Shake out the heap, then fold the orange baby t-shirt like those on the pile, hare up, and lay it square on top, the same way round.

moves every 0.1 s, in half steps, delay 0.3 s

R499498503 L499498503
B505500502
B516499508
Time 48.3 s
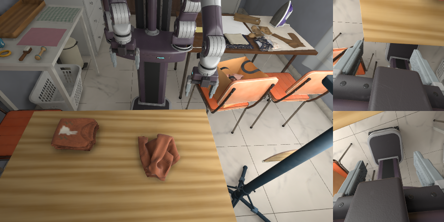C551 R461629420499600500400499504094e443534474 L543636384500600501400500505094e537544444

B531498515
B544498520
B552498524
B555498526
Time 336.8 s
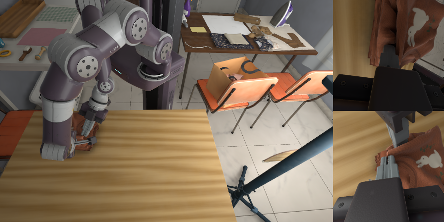C551 R425663344458573446409466524002e440563413 L413669341476581554500445583000e452563337

R500512500497498504500e507512487
R500508500e506508490
R501504502498500501500e504506494
Re504504498
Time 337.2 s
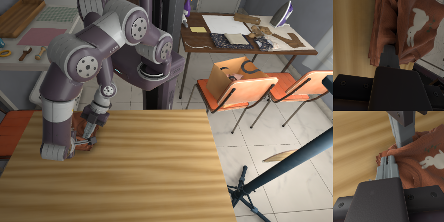C551 R425666343457572445410465525002e441567411 L413669341476581554500445583000e452563337

hold
hold
L499494503
L498490501
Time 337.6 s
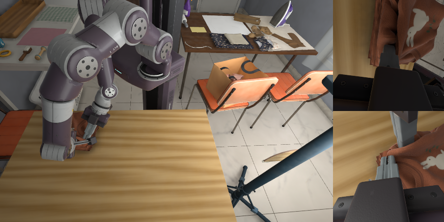C551 R425667343457571445410465525002e441567411 L413669341476581554500445583000e452563337

L497488499
L499486498
L499486494497500499500
L500486487496500497500
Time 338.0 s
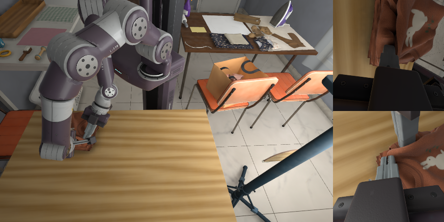C551 R425667343457571445410465525002e441567411 L413667340476581554500445583000e452562338

L501486479496500497500
L503486474495500498500
R501500502504500500500 L503486474495500498500
R501500502510500497500 L502484477495500498500
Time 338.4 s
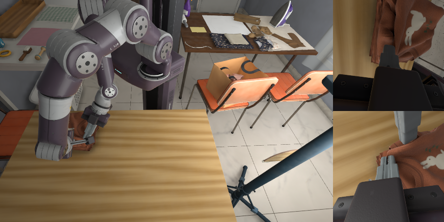C551 R425667343457571445410465525002e441567411 L413665337477582552499446584000e452560337

R501500502512502496500 L503480479491500496500
R500498500511502499500 L505476479487500493500
R501498502511502499500 L506470481484500490500
R501500502513502498500 L508466485482500491500
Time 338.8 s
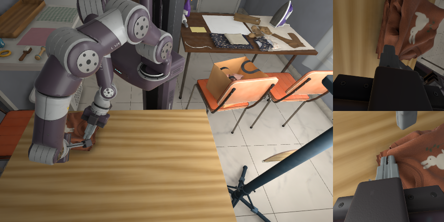C551 R425667343458575449409465523002e441566409 L413662331478585548499450587000e453558337

R500498500513500498500 L506464486483500493500
R498500501512500496500 L506464486485500492500
R500498500512502496500 L508464485484500490500
R500500500511502499500 L506466486484500490500
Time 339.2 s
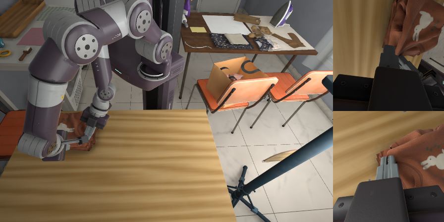C551 R425667343458580456409464521002e442564405 L415655327483591537496462592000e454550340

R501498502511502499500 L506472490484500490500
R501498502510502497500 L505478493487500491500
R501498502506500499500 L503488496491500496500
L502494499
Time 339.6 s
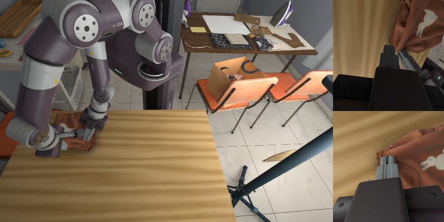C551 R425668342459584464409463519002e442562401 L416648324489596526493473596000e455543344

hold
hold
hold
hold
L500498504
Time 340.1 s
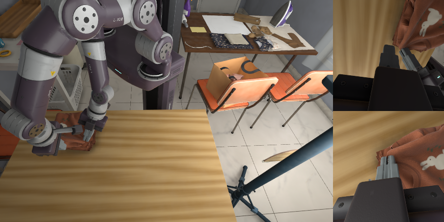C551 R425668342459585467409463518002e442561399 L417647323491597522493477597000e455541346

L498498505
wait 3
R501500502500500500510
R503500501500500500514
R505500502
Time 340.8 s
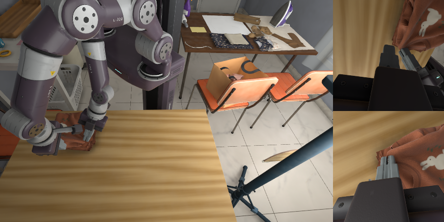C551 R425668342459585467409463518002e442561399 L417647323491597522493477597000e455541346

R505500502
R506494504
R509488504500500500504
R511480508
